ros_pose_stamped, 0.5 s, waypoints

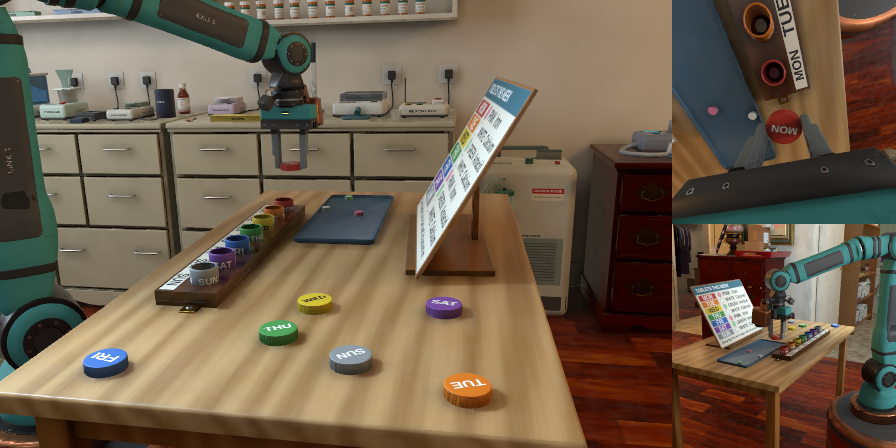R 522 255 870, 0 1 -100, -94 34 0, 45. Camera 489 -1068 1091, 9 96 -26, 99 -10 -3
pose: {position: {x: 0.5223, y: 0.2547, z: 0.8701}, orientation: {x: -0.573, y: 0.819, z: 0.003, w: 0.001}}
gripper: {position: 0.0452}

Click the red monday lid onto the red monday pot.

pose: {position: {x: 0.5017, y: 0.1928, z: 0.8547}, orientation: {x: -0.574, y: 0.819, z: 0.000, w: -0.001}}
gripper: {position: 0.0353}
